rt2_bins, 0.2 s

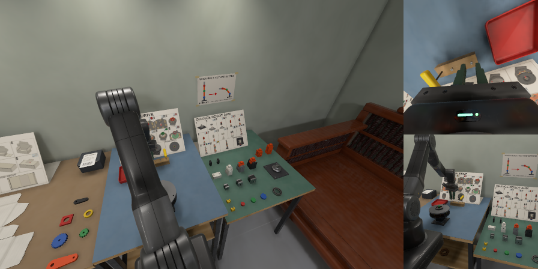R 665 40 72, 0 0 -100, 26 97 0, 22. Base. Camera -85 -29 740, 76 -27 -58, -33 -94 0

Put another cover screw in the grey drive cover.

0 128 129 122 128 128 128 204 128 128 128
